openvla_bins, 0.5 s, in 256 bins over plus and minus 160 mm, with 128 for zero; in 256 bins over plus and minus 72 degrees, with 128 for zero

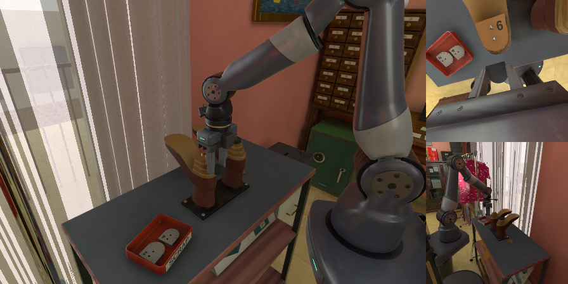R 10 69 693, -3 89 46, 69 -32 65, 36. Camera 570, 3 -89 -45

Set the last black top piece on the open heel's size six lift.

98 87 156 128 128 128 0
